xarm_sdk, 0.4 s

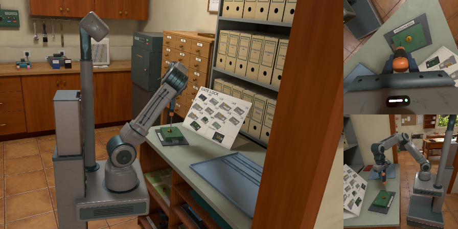R 387 403 220, 0 1 -100, 33 94 0, 32. Base. Camera -33 -1119 750, 25 91 -35, 97 -24 7
arm.set_servo_cartesian([386.7, 403.3, 220.0, 179.8, -0.3, 160.6])
arm.set_gripper_position(243)
base.move(0.0, 0.0, 0.0)

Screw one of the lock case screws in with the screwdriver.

arm.set_servo_cartesian([377.0, 409.7, 219.9, 179.5, -0.2, 201.9])
arm.set_gripper_position(169)
base.move(0.0, 0.1, 0.0)
